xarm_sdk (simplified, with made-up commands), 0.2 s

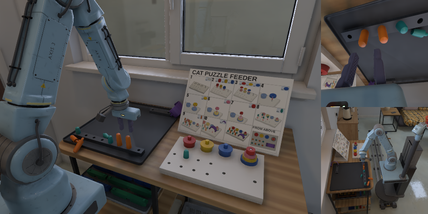R 409 -28 108, 1 -1 -100, 1 100 -1, 33. Base. Camera -156 -474 532, 81 39 -44, 42 -91 -3
arm.set_servo_cartesian([408.6, -28.2, 107.8, -179.7, 0.3, 179.5])
arm.set_gripper_position(390)
base.move(0.0, 0.0, 0.0)

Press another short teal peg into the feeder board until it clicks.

arm.set_servo_cartesian([405.0, 22.4, 104.8, -179.3, 0.0, 179.5])
base.move(0.0, -0.1, 0.0)
